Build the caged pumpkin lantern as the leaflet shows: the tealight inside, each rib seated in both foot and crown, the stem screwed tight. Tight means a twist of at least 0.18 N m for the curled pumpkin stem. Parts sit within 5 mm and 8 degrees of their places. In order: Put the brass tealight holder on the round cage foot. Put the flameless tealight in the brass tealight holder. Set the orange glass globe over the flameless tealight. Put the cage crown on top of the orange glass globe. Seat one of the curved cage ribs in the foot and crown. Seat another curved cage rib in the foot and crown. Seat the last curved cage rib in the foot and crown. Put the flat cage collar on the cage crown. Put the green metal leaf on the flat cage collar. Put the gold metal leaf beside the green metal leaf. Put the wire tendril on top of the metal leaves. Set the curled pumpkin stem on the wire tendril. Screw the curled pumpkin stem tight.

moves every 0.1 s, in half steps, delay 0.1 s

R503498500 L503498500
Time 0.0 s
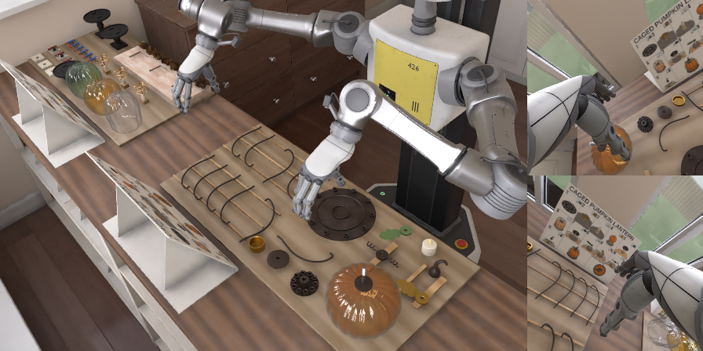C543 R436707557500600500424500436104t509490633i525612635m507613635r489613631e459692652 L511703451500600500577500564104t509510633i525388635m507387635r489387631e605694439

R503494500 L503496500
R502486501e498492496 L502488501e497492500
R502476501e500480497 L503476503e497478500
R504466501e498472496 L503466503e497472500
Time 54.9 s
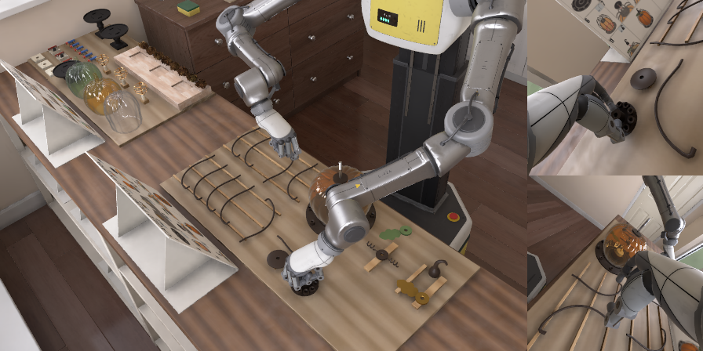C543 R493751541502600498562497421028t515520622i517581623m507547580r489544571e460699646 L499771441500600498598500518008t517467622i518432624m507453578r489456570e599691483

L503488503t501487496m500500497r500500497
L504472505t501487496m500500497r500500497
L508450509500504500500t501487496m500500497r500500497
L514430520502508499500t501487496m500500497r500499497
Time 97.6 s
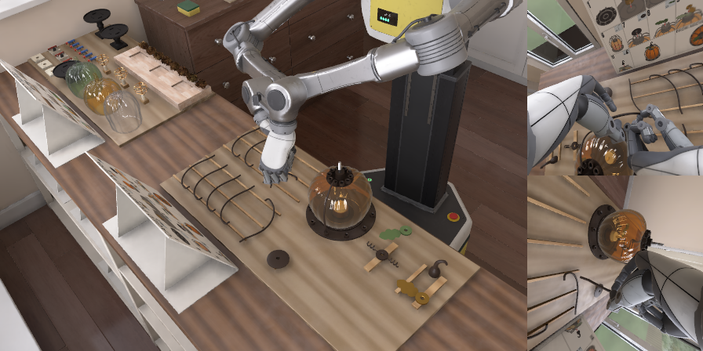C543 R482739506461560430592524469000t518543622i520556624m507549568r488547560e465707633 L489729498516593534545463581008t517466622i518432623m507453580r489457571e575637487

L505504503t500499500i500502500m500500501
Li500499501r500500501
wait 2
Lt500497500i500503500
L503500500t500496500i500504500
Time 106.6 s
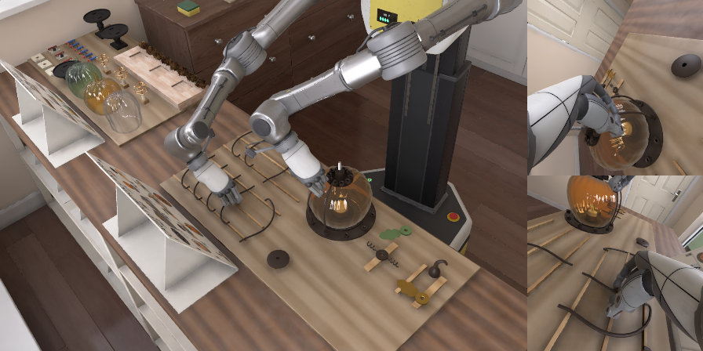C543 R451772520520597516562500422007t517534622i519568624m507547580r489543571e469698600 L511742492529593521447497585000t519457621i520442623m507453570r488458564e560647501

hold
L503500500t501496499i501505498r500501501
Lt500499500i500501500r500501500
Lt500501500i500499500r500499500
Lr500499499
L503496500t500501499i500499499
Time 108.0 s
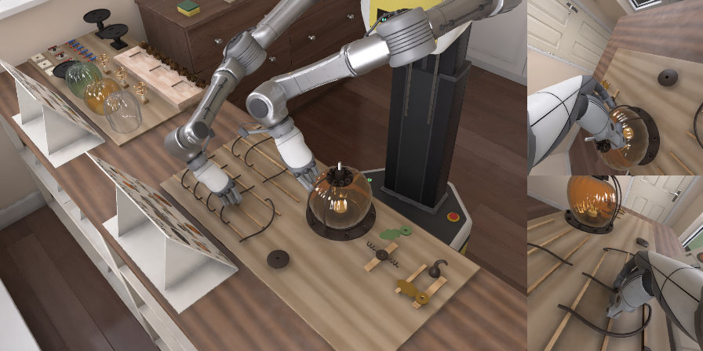C543 R451772520520597516562500422007t517534622i519568624m507547580r489543571e469698600 L503728490523594524464485592022t515476622i517422623m507453578r490457570e563638498

L469466492528550524500e540490464
L468470493531550521500e532502470
L466470494534548518500
L466472494534548516500
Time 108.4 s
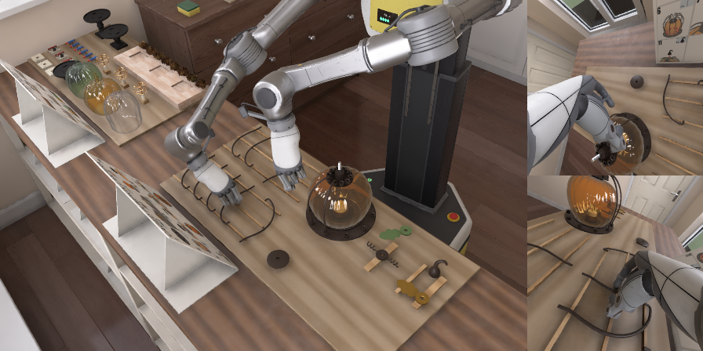C543 R451772520520597516562500422007t517534622i519568624m507547580r489543571e469698600 L495721488520591537504462592026t515479622i517420623m506453580r490457571e572633491

L469474495534548513500
L474486501532542510500
L484498509526534506500
L494512515517522501500
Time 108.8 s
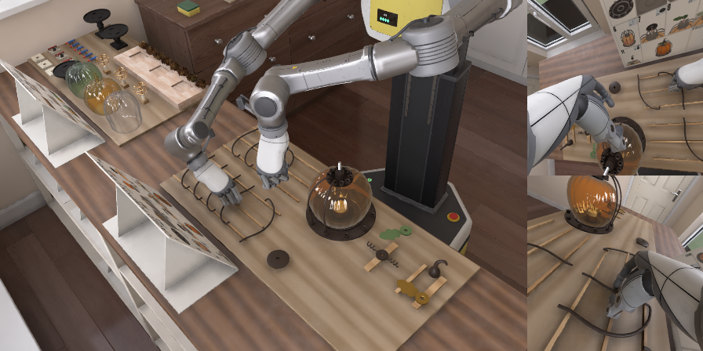C543 R451772520520597516562500422007t517534622i519568624m507547580r489543571e469698600 L489716488528582550536443574026t515479622i517420623m506453580r490457571e573639489

L504518517508512501500
L509514514
hold
hold
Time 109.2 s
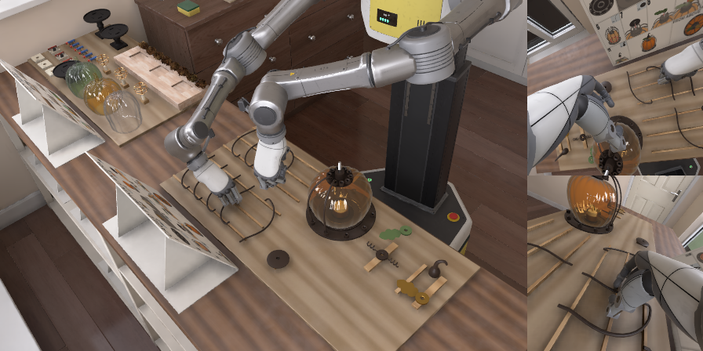C543 R451772520520597516562500422007t517534622i519568624m507547580r489543571e468698600 L489719491532579552542439567026t515479622i517420623m506453580r490457571e572643489

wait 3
Rt501503500i500496500
Rt501505500i500495500
Ri500495500
Rt501505500i501495500
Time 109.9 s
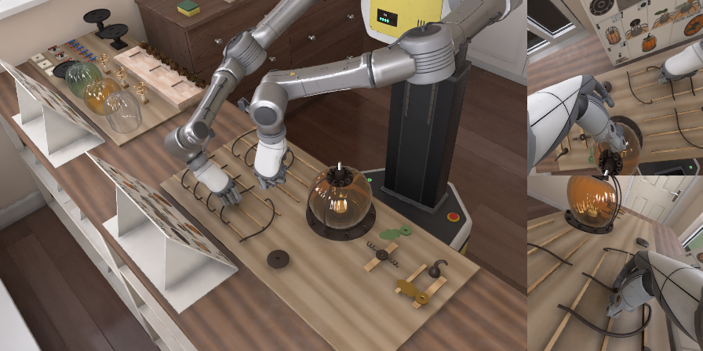C543 R451772520520597516562500422004t517536622i519565624m507547580r489543571e469698600 L489719491532579552542439567026t515479622i517420623m506453580r490457571e572643489

Rt501505500i501495500
Rt501505500i501494500
Rt501505500i500494499
Rt500501500i500499499
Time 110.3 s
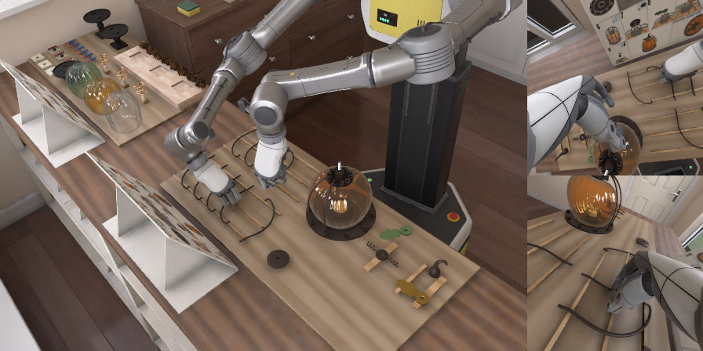C543 R451772520520597516562500422000t518542622i520560624m507547580r489543571e469698600 L489719491532579552542439567026t515479622i517420623m506453580r490457571e572643489

Rt500504498i500496497m500500499r500500499
Rt501508496i502492495m500500497r500500497
Rt500507497i501493497
Rt500503499i501497499m500500496r500500497
R504490502t500504499m500500497r500500497
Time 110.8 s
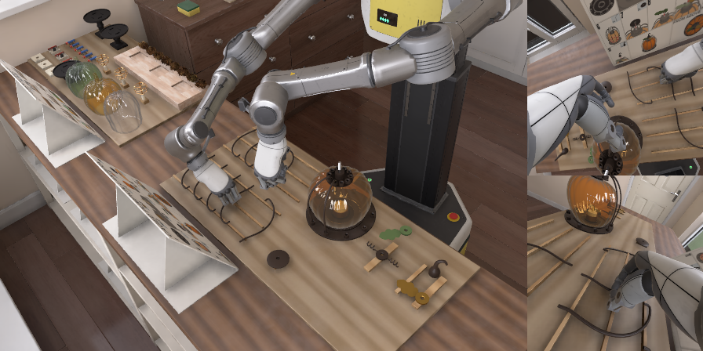C543 R451772520520597516562500422000t519543622i520557623m507547578r489543569e468698600 L489719491532579552542439567026t515479622i517420623m506453580r490457571e572643489

R504474502t500504498m500500497r500501497
R511454501498496504500t500506498i500496498m500500497
R524434498496488511500t500507498i500495498r500501498
R541432496493476519500t501507497i501494497m500501498
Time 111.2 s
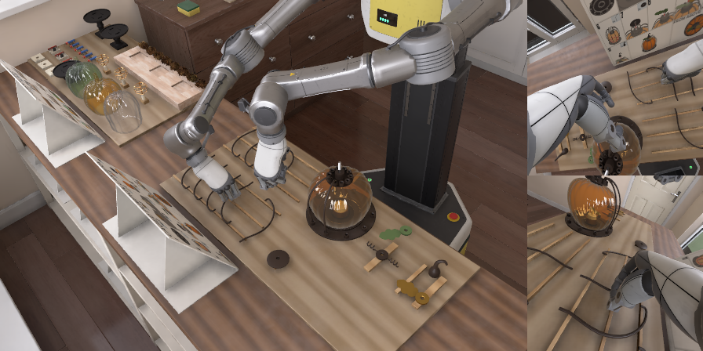C543 R451767520518597516563501422000t519543622i520557623m507547574r489544565e466697604 L489719491532579552542439567026t515479622i517420623m506453580r490457571e572643489

R560444497488464529500t500508497i501493497m500501498r500501498
R570456496484458534500t501509496i502491496m500501498
R573460496482456534500t501510496m500500498r500501498
R573460496477458535500t501509496m500500498r500501498e490494522
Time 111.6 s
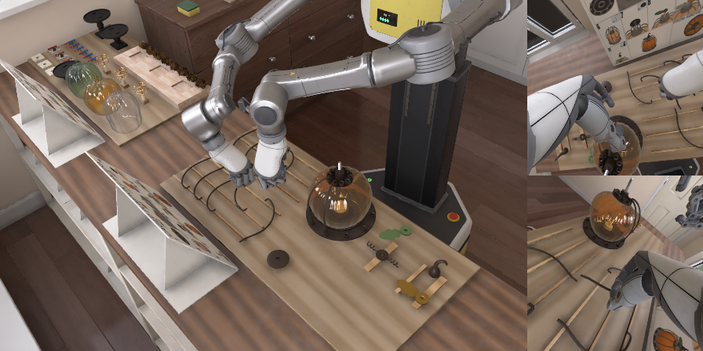C543 R462755519494599508579510439000t519544622i520557624m507548571r489545563e462696613 L489719491532579552542439567026t515479622i517420623m506453580r490457571e572643489

R570458496473460533500t501508496i501493496m500500498
R565456490469464534500t501509496i501492496m500501498r500501498
R560454481467470536500t500508496i500493496
R552456472466474534500t501509496i500492496
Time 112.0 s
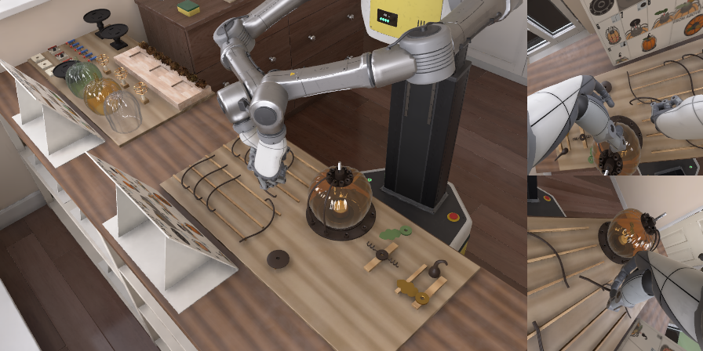C543 R475746517469593483589523461000t519544622i521557624m507548569r489546561e460695619 L489719491532579552542439567026t515479622i517420623m506453580r490457571e572643489

R543462467465478533500t501509496
R532470470468484527500t501510495
R523476478474488519500t501512495i502491495
R514484486485492510500t501512495
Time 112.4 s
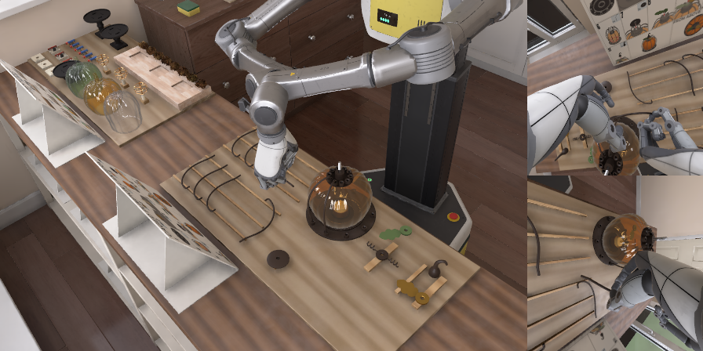C543 R484737509453576455588535468000t518544623i519557624m507549568r489547560e461698620 L489719491532579552542439567026t515479622i517420623m506453580r490457571e572643489

Rt501512495
R503498500498500501500t501510496i501492496
Rt500506497i500495498m500500499
Rt500505497i500496498m500499500
